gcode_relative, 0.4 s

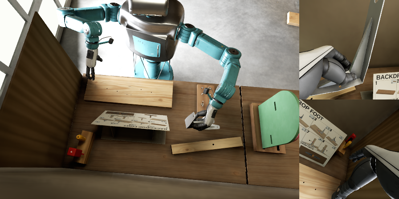R 517 -157 341, 0 0 -100, 100 0 0, 96, tips 15 -12 123, 21 106 124, 4 106 125. L 631 414 336, 31 -63 -72, -90 -44 0, 5, tips 15 -36 124, 20 -56 125, 3 -57 125. Base. Camera 907 280 1294, -32 -10 -94, -33 94 1

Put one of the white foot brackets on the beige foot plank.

T1 G91 G1 X0.5 Y0.0 Z-0.3
T2 G91 G1 X0.0 Y0.0 Z0.0 A0.0 B0.0 C0.0 S0.0
M100 (base) -77.7 -59.9 9.0
